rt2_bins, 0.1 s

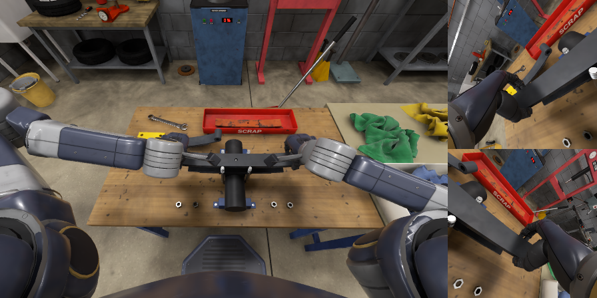R 386 -224 170, 3 -20 -98, 100 0 3, 43, tips 15 17 125, 24 75 126, 6 75 126, -10 42 56, -22 42 51. L 389 142 170, 3 21 -98, -100 1 -3, 43, tips 15 -17 124, 23 -75 126, 7 -75 125, -10 -43 56, -22 -42 51. Base. Head 0 56. Camera 106 -1 645, 56 0 -83, 0 -100 0

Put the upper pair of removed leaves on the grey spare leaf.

0 128 128 124 128 128 128 181 128 128 128 128 128 128 128 128 128 128 128 128 128 128 128 128 128 124 128 128 128 180 128 128 128 128 128 128 128 128 128 128 128 128 128 128 128 128 128 128 128 128
